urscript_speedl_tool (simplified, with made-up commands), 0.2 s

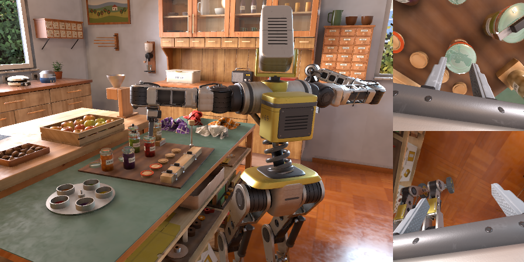R 577 327 1516, 0 100 0, 96 0 28, 110. L -225 421 1431, -10 100 -1, -17 0 98, 41. Base. Camera 555, 0 28 96, 100 -1 0

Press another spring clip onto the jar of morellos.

right: speedl(in_tool([0.000, 0.000, 0.000, 0.00, 0.00, 0.00]), a=5)
right: rq_move(0)
left: speedl(in_tool([-0.140, -0.063, -0.042, 0.00, -0.07, 0.40]), a=5)
left: rq_move(189)
set_base([0.000, 0.000, 0.00])
